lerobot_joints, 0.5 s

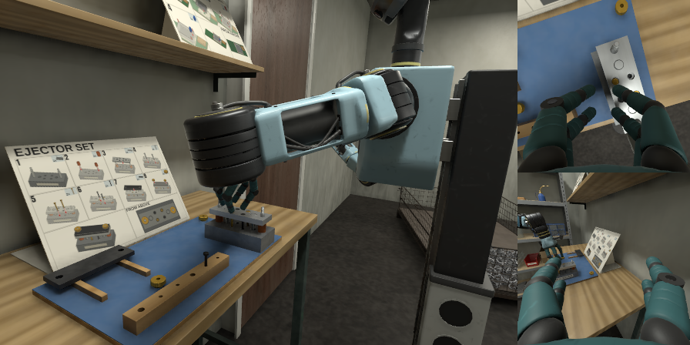R joints 11 30 33 100 -71 92 -147, 473 -321 1157, 46 89 -7, 89 -46 2, 112, tips 19 -66 131, 19 66 131, -19 66 131, -19 -66 131. L joints 64 59 -72 134 -116 86 -36, 401 157 991, 27 -9 -96, -31 -95 0, 22, tips 19 19 131, 19 -19 131, -19 -19 131, -19 19 131. Torso joints 755. Base. Camera 5 774 1226, 46 -87 -20, -88 -47 4
{"right_j1.pos": 11.1, "right_j2.pos": 30.0, "right_j3.pos": 32.5, "right_j4.pos": 100.2, "right_j5.pos": -71.4, "right_j6.pos": 91.8, "right_j7.pos": -146.9, "right_grip.pos": 100, "right_thumb_x.pos": 18.6, "right_thumb_y.pos": -65.8, "right_thumb_z.pos": 131.2, "right_index_x.pos": 18.6, "right_index_y.pos": 65.7, "right_index_z.pos": 131.2, "right_middle_x.pos": -18.6, "right_middle_y.pos": 65.7, "right_middle_z.pos": 131.2, "right_ring_x.pos": -18.6, "right_ring_y.pos": -65.7, "right_ring_z.pos": 131.2, "left_j1.pos": 63.9, "left_j2.pos": 59.3, "left_j3.pos": -71.9, "left_j4.pos": 134.2, "left_j5.pos": -115.8, "left_j6.pos": 85.8, "left_j7.pos": -36.1, "left_grip.pos": 20, "left_thumb_x.pos": 18.6, "left_thumb_y.pos": 19.1, "left_thumb_z.pos": 131.1, "left_index_x.pos": 18.6, "left_index_y.pos": -18.9, "left_index_z.pos": 131.2, "left_middle_x.pos": -18.6, "left_middle_y.pos": -18.9, "left_middle_z.pos": 131.0, "left_ring_x.pos": -18.6, "left_ring_y.pos": 19.0, "left_ring_z.pos": 131.0, "t1.pos": 754.7, "forward.pos": 0.0, "left.pos": 0.0, "turn_left.pos": 0.0}

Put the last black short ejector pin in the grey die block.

{"right_j1.pos": 11.1, "right_j2.pos": 30.0, "right_j3.pos": 32.4, "right_j4.pos": 100.1, "right_j5.pos": -71.5, "right_j6.pos": 91.7, "right_j7.pos": -146.9, "right_grip.pos": 100, "right_thumb_x.pos": 18.6, "right_thumb_y.pos": -65.8, "right_thumb_z.pos": 131.2, "right_index_x.pos": 18.6, "right_index_y.pos": 65.7, "right_index_z.pos": 131.2, "right_middle_x.pos": -18.6, "right_middle_y.pos": 65.7, "right_middle_z.pos": 131.2, "right_ring_x.pos": -18.6, "right_ring_y.pos": -65.7, "right_ring_z.pos": 131.2, "left_j1.pos": 57.5, "left_j2.pos": 85.5, "left_j3.pos": -70.5, "left_j4.pos": 136.8, "left_j5.pos": -111.9, "left_j6.pos": 70.8, "left_j7.pos": -48.2, "left_grip.pos": 19, "left_thumb_x.pos": 18.7, "left_thumb_y.pos": 19.2, "left_thumb_z.pos": 131.1, "left_index_x.pos": 18.6, "left_index_y.pos": -18.8, "left_index_z.pos": 131.1, "left_middle_x.pos": -18.6, "left_middle_y.pos": -19.0, "left_middle_z.pos": 130.9, "left_ring_x.pos": -18.6, "left_ring_y.pos": 19.2, "left_ring_z.pos": 131.0, "t1.pos": 754.7, "forward.pos": -0.1, "left.pos": 0.2, "turn_left.pos": 0.0}
